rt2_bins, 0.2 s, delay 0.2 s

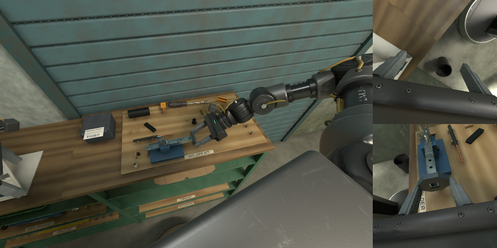R 427 -234 71, 19 80 -58, 97 -23 0, 56. L 469 303 191, 0 0 -100, -97 -23 0, 110. Base. Head -27 50. Camera 119 -35 595, 57 -29 -76, -45 -89 0

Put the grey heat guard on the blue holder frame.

0 133 148 129 128 128 128 148 128 128 128 128 128 128 0 128 128 128 128 128
